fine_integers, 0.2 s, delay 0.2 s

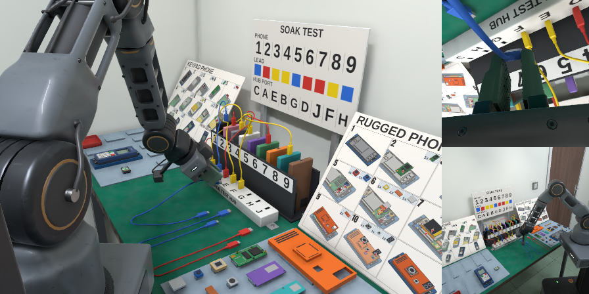R 512 -186 895, 33 -61 -73, 94 29 18, 15. Base. Camera -269 -230 1307, 92 3 -39, 3 -100 0
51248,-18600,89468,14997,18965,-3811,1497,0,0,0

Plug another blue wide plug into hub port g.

51272,-19926,92272,18432,18361,-2257,16,-4,0,-8
